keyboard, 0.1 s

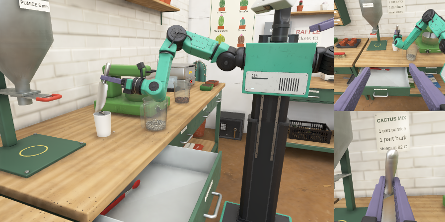R -258 132 972, -94 -16 31, 29 16 94, 16. L 412 -44 665, -89 35 29, 30 -3 95, 80. Camera 1246, 0 28 96, 100 0 0

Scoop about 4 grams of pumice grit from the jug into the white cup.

R> x16
